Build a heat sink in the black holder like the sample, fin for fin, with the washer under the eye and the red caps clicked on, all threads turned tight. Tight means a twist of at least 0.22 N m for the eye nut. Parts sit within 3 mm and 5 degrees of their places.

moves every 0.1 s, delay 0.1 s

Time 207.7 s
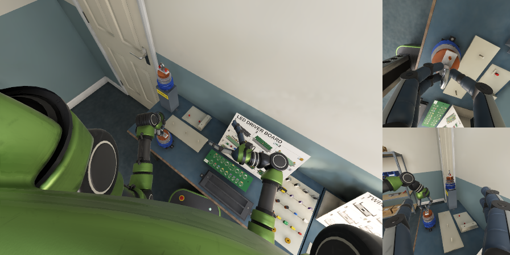C562 R533655328437500578578500563126t500425646i512574647m488574647e549652216 L453711358501600498533501594010t500514645i512487646m488487646e451653256

hold
hold
hold
L499501499
L499503499
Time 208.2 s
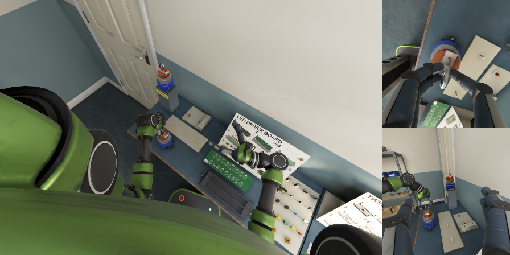C562 R533655328437500578578500563126t500425646i512574647m488574647e549652216 L453712358501600498533501594010t500514645i512487646m488487646e451653256

hold
hold
L500500499500504500500
L500499499500508500500
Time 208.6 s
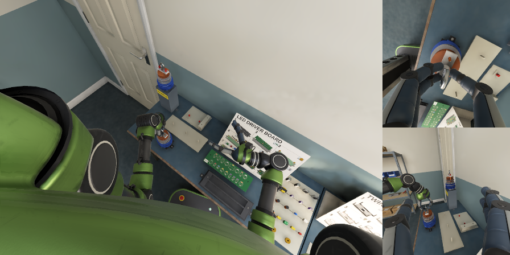C562 R533655328437500578578500563126t500425646i512574647m488574647e549652216 L453713358501600498533501594010t500514645i512487646m488487646e451653257

L500499499500515500500
L500499499500520500500
L500499499500524500500
L500499499500526500500
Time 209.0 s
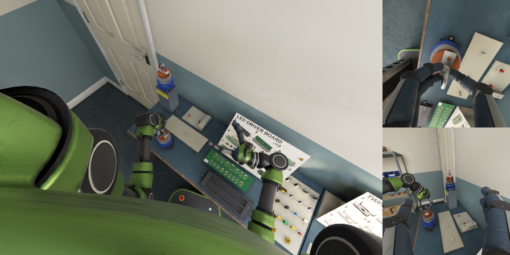C562 R533655328437500578578500563126t500425646i512574647m488574647e549652216 L454713358500600498544502590010t500514645i512487646m488487646e451653258

L500499499500526499500
L500499499500527499500
L500499499500526499500
L500499499500525500500
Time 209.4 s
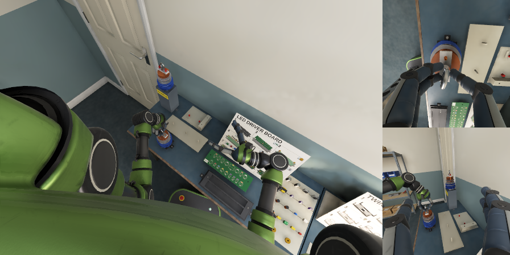C562 R533655328437500578578500563126t500425646i512574647m488574647e549652216 L454713358500600498567502575010t500514645i512487646m488487646e451653261

L500499499500519500500
L500499499
hold
hold
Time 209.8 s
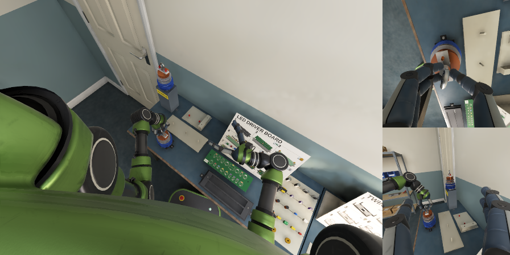C562 R533655328437500578578500563126t500425646i512574647m488574647e549652216 L454713358500600498581501558010t500514645i512487646m488487646e451653263

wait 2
Lt500496499i500504499m500504499
L500498499t500500499i500501500m500501500
Lt500501500i500499500m500499500
Lt500503500i500497500m500497500
Lt500503500i500496500m500496500
Lt500508500i500492500m500491500
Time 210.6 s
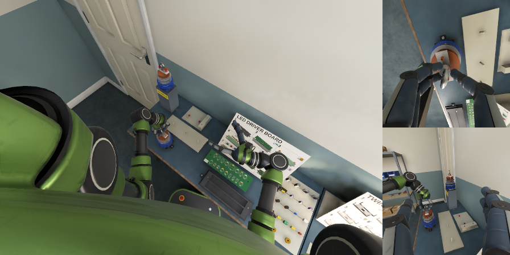C562 R533655328437500578578500563126t500425646i512574647m488574647e549652216 L454712358500600498582502557014t500516645i512485646m488485646e451653264

Lt500509500i500491500m500488499
Lm500491500
Lm500496500
L500498499t500502500
